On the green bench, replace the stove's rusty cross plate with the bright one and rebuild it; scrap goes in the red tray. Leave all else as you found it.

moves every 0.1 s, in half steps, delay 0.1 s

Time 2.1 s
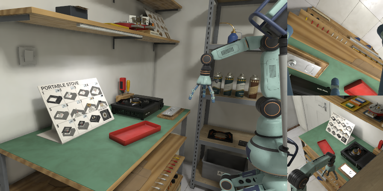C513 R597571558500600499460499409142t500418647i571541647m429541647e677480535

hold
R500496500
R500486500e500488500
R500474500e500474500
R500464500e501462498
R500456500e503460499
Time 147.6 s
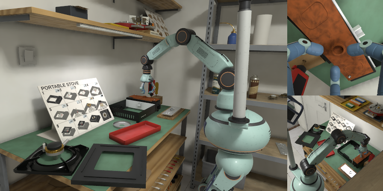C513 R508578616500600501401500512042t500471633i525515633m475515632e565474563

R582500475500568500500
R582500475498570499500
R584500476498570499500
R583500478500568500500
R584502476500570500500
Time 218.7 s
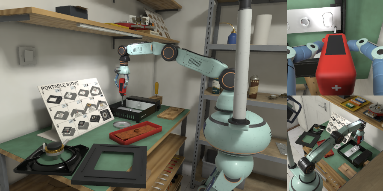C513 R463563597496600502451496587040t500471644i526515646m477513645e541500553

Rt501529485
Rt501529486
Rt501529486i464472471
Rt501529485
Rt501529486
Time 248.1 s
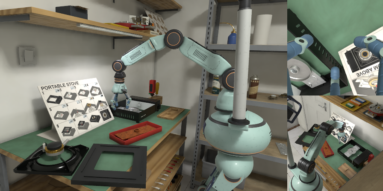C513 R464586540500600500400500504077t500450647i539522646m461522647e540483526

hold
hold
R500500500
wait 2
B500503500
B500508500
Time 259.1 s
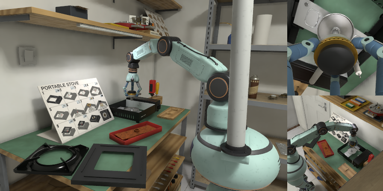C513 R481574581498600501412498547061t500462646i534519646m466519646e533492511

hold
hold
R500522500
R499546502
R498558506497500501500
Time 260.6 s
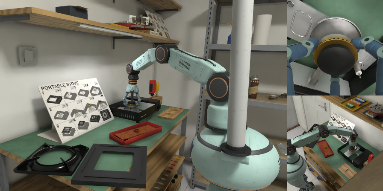C513 R481593582497600501412497547061t500462646i534519646m467519646e531502515

R500502500t500517495i480486493m520486492
Rt500506499i493495499m507495499
Rt500499500i501500500m499501500
Rt500497500i503502500m497502500
Rt500495500i504502500m496502500
R500502500t500485500i513508500m487507500
Rt500487500i511507500m489506500
Ri507505500
Ri502501500
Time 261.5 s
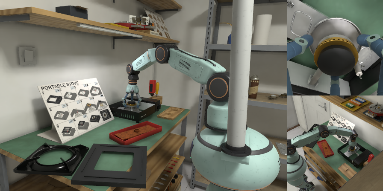C513 R481594582497600501412498547087t500448646i545526647m456525647e531502514

Rm499501500
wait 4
R500496500
R500472500
R500446500
R502432494
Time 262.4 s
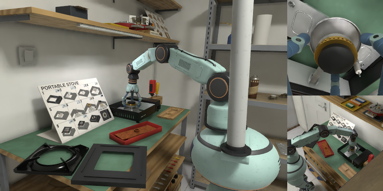C513 R481591582497600501412497547092t500446646i547527647m453527647e531501514

R500432483
R499456444498502499500
R498484403498506499500
R498498384498508499500
R499500382499506497500
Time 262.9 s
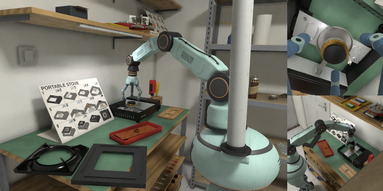C513 R481578567497600500413497550092t500446646i547527647m453527647e533479502

R499500382499506497500
R499500382500508500500
R498500384498508499500
R498502384498506499500
R498506384498506499500
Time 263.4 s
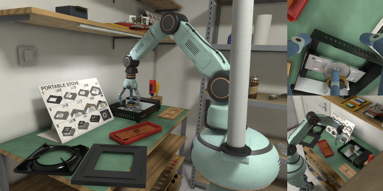C513 R480578538498600501417498555092t500446646i547527647m453527647e534466488

R498508384498506499500
R498512384498506499500
R498516386498508499500
R498516384498508499500
R500516385498506499500
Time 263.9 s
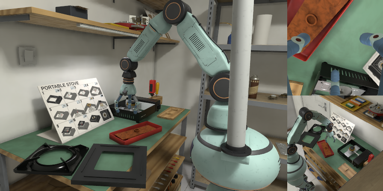C513 R480581506499600501420498560092t500446646i547527647m453527647e534458473

R500516385498506499500
R498518386498506499500
R498518386498506499500
R498516384498506499500
R498516384497508501500
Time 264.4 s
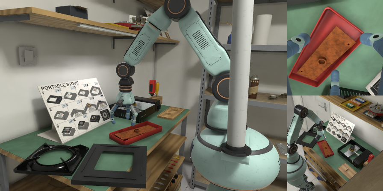C513 R479586471500600501424499566092t500446646i547527647m453527647e532455457

R498516384497508501500
R498516384498506499500
R498516386498506499500
R498518386498506499500
R497516388497506501500
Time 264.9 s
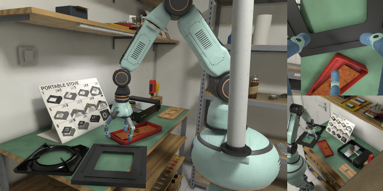C513 R479590443500600501429499570092t500446646i547527647m453527647e529456446

R496514407497506501500
R499510434498504499500
R501506464498502499500
hold
R498500499
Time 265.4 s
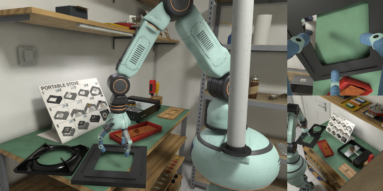C513 R478593421500600501432500573092t500446646i547527647m453527647e526459435

hold
hold
hold
R500522500
R500544500
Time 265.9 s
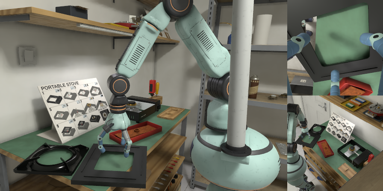C513 R478594421500600500432500573092t500446646i547527647m453527647e526459435

R499554502
R500552500
R500548500
R500536500
R502520501
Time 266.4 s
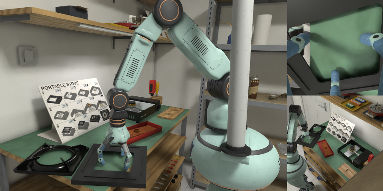C513 R478607421501600500432500573092t500446646i547527647m453527647e517467433

hold
hold
hold
Rt500491500i509505500m492505500
Rt500495501i507504500m493504500
Rt500491500i513508498m487508498
